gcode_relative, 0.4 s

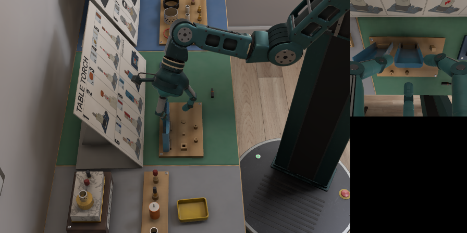R 338 -375 108, 0 0 -100, -100 1 0, 60, tips 0 -38 152, 33 19 152, -33 19 152. Base. Camera 1082 65 1209, -52 -30 -80, -48 88 -1

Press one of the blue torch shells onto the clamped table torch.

G91 G1 X0.0 Y0.1 Z-1.5 A0.0 B0.0 C0.0 S60.0
M100 (thumb) 0.0 1.1 0.0
M100 (index) -0.9 -0.7 0.0
M100 (middle) 1.1 -0.5 0.0
